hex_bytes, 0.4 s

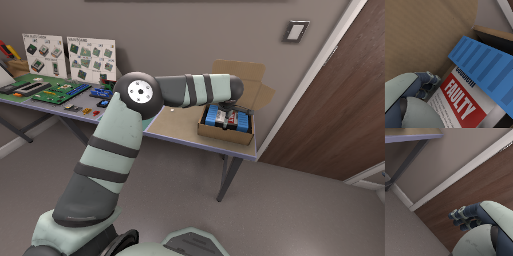R 495 319 101, 0 100 0, 28 0 96, 81, tips 13 -10 103, 18 89 104, 3 90 105, -11 90 102. L 156 394 449, 1 100 -1, -30 -1 -95, 81, tips 14 11 102, 18 -98 98, 4 -97 102, -11 -97 99. Base. Head 16 45. Camera 1259, 0 71 70, 100 0 0

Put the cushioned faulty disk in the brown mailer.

8008008008008008000008008008008008008008008008008008008007FA8059868008008000007EC7F4801800800800800800800800800800800800800800800
